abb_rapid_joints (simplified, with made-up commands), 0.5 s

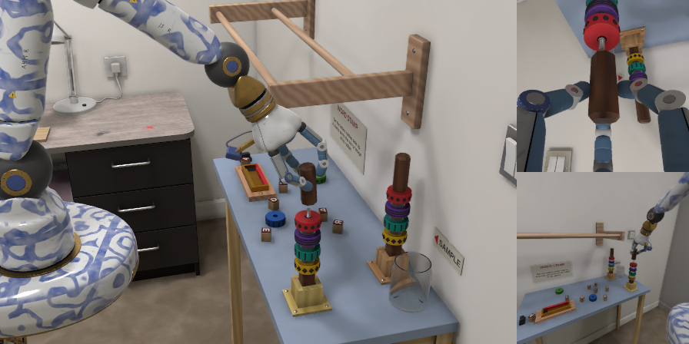R joints -17 8 -8 119 -14 19 -38, 560 61 285, 57 0 -82, 42 86 29, 26, tips 0 -22 147, 21 12 147, -14 9 144. Torso joints 532. Base. Camera 492 -912 799, -2 89 -46, 100 2 -1
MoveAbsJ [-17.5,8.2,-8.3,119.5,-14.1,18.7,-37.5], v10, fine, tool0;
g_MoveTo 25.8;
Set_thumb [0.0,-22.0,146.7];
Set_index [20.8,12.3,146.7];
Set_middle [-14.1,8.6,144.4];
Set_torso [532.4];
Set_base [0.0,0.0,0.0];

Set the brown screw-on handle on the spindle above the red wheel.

MoveAbsJ [-16.5,9.1,-7.5,118.2,-12.4,20.4,-39.4], v20, fine, tool0;
g_MoveTo 11.1;
Set_thumb [0.0,-16.2,144.6];
Set_index [14.8,4.3,143.8];
Set_middle [-13.8,8.0,144.2];
Set_base [0.0,-0.1,0.0];
